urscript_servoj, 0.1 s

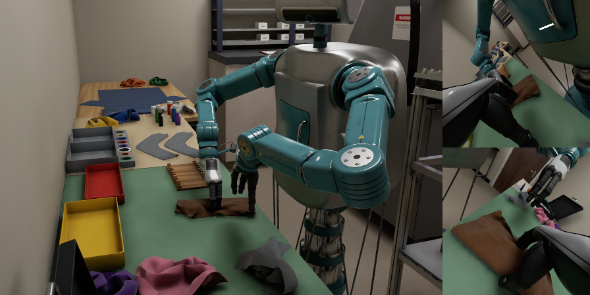R joints 66 46 -95 118 59 -39 -2, 344 -69 15, 1 3 -100, 20 98 3, 67, tips 16 7 124, 21 88 125, 4 89 125. L joints 60 56 -75 132 79 -54 -21, 309 104 102, 1 -4 -100, 1 100 -4, 94, tips 15 8 124, 21 -101 126, 4 -101 126. Torso joints 342. Base. Camera 670 1115 589, -27 -91 -31, -96 28 0
servoj([1.1457, 0.7951, -1.6649, 2.0623, 1.0369, -0.6772, -0.0378]) # right
rq_move(78) # right
set_thumb([0.016, 0.007, 0.124]) # right
set_index([0.021, 0.088, 0.125]) # right
set_middle([0.004, 0.089, 0.125]) # right
servoj([1.0531, 0.9749, -1.3074, 2.3017, 1.3759, -0.9503, -0.3745]) # left
rq_move(5) # left
set_thumb([0.015, 0.008, 0.124]) # left
set_index([0.021, -0.101, 0.126]) # left
set_middle([0.004, -0.101, 0.126]) # left
set_torso([0.342])
set_base([0.000, 0.000, 0.0000])

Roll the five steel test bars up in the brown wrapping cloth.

servoj([1.2061, 0.8147, -1.7169, 2.0258, 1.2447, -0.6455, -0.2967]) # right
rq_move(118) # right
set_thumb([0.017, 0.036, 0.120]) # right
set_index([0.021, 0.067, 0.123]) # right
set_middle([0.004, 0.077, 0.124]) # right
servoj([1.0403, 0.9689, -1.3199, 2.3680, 1.2976, -0.9711, -0.2822]) # left
set_thumb([0.015, 0.007, 0.125]) # left
